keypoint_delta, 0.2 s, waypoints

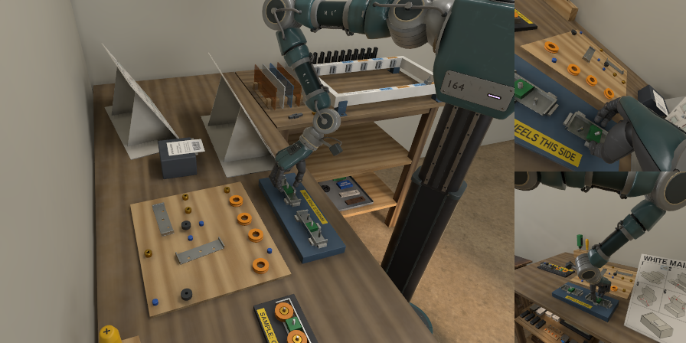R 121 699 863, 1 100 0, -95 1 -30, 34, tips 14 22 125, 24 70 125, 6 71 125, -10 41 59, -22 40 54. Base. Camera 754, 3 60 80, 100 -4 0

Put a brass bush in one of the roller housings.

R500498500504499502495499499t500500500i500501500m500500500r500499504l500500502
